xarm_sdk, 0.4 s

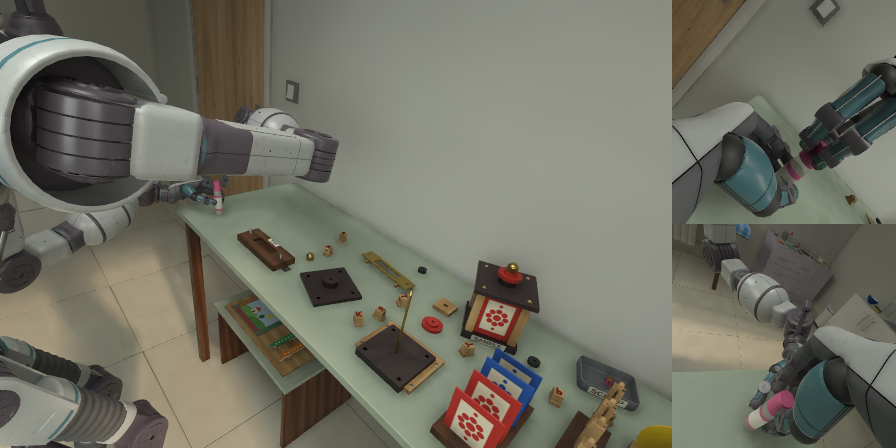R 638 187 123, 0 0 -100, -58 81 0, 15, tips 16 37 152, 34 72 154, 9 72 154. L 637 191 57, 16 -97 -17, -99 -16 1, 20, tips 22 -37 153, 34 -78 154, 10 -78 155. Base. Camera -214 -753 649, 78 41 -47, 51 -86 10
right.set_servo_cartesian([638.5, 187.3, 123.4, 179.8, -0.2, -144.2])
right.set_gripper_position(109)
right.move_thumb(15.6, 36.5, 152.1)
right.move_index(34.2, 72.3, 154.0)
right.move_middle(8.6, 72.1, 154.1)
left.set_servo_cartesian([637.0, 191.0, 56.8, 177.0, -80.2, -77.6])
left.set_gripper_position(145)
left.move_thumb(22.3, -37.5, 153.0)
left.move_index(33.5, -78.3, 154.5)
left.move_middle(9.8, -78.2, 154.8)
base.move(0.0, 0.0, 0.0)

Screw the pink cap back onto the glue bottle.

right.set_servo_cartesian([639.2, 187.5, 122.6, 179.8, -0.3, -144.2])
right.set_gripper_position(131)
right.move_thumb(15.4, 35.0, 152.3)
right.move_index(34.0, 74.5, 154.6)
right.move_middle(8.6, 73.1, 154.0)
left.set_servo_cartesian([637.5, 189.1, 54.9, 177.2, -80.0, -77.4])
left.set_gripper_position(42)
left.move_thumb(24.0, -62.4, 144.8)
left.move_index(31.2, -63.3, 149.2)
left.move_middle(8.4, -66.3, 149.8)
